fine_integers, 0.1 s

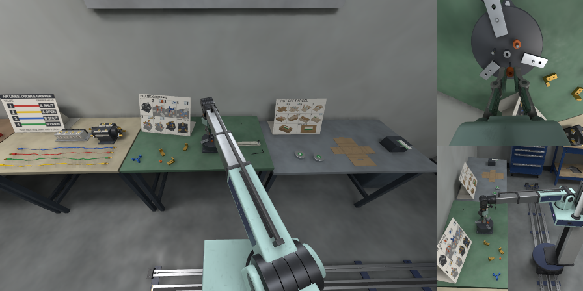R 822 227 125, 0 0 -100, -74 67 0, 14. Base. Head -1 47. Camera 35 169 821, 68 -1 -73, -2 -100 0
82212,22656,12464,12792,-28692,-18,1409,0,0,0,-158,8174

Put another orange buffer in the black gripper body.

82207,22761,12262,12778,-28702,-16,933,0,-11,0,-137,8163
